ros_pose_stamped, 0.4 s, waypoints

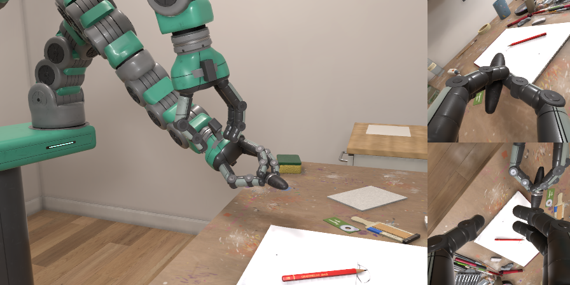R 817 -32 186, 12 23 -97, 50 82 26, 36, tips 0 -27 145, 12 26 146, -12 26 146. L 853 75 98, 92 -28 -27, -39 -72 -57, 2, tips 0 12 143, 12 5 140, -12 -20 148. Camera 1177 -580 319, -54 81 -21, 83 55 -1
right_pose: {position: {x: 0.8174, y: -0.0320, z: 0.1861}, orientation: {x: 0.268, y: 0.955, z: 0.127, w: 0.028}}
right_gripper: {position: 0.0360}
right_thumb: {thumb_x: 0.0000, thumb_y: -0.0271, thumb_z: 0.1452}
right_index: {index_x: 0.0115, index_y: 0.0260, index_z: 0.1462}
right_middle: {middle_x: -0.0115, middle_y: 0.0260, middle_z: 0.1462}
left_pose: {position: {x: 0.8535, y: 0.0755, z: 0.0983}, orientation: {x: -0.713, y: 0.357, z: -0.595, w: 0.104}}
left_gripper: {position: 0.0023}
left_thumb: {thumb_x: 0.0000, thumb_y: 0.0117, thumb_z: 0.1435}
left_index: {index_x: 0.0115, index_y: 0.0048, index_z: 0.1397}
left_middle: {middle_x: -0.0115, middle_y: -0.0201, middle_z: 0.1476}

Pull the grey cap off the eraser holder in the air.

right_pose: {position: {x: 0.8380, y: 0.0143, z: 0.1743}, orientation: {x: 0.337, y: 0.927, z: 0.158, w: 0.036}}
right_gripper: {position: 0.0362}
right_thumb: {thumb_x: 0.0000, thumb_y: -0.0274, thumb_z: 0.1453}
right_index: {index_x: 0.0115, index_y: 0.0263, index_z: 0.1463}
right_middle: {middle_x: -0.0115, middle_y: 0.0263, middle_z: 0.1463}
left_pose: {position: {x: 0.8150, y: 0.0570, z: 0.1145}, orientation: {x: -0.653, y: 0.433, z: -0.611, w: 0.112}}
left_gripper: {position: 0.0000}
left_thumb: {thumb_x: 0.0000, thumb_y: -0.0085, thumb_z: 0.1330}
left_index: {index_x: 0.0115, index_y: 0.0088, index_z: 0.1375}
left_middle: {middle_x: -0.0115, middle_y: 0.0099, middle_z: 0.1336}
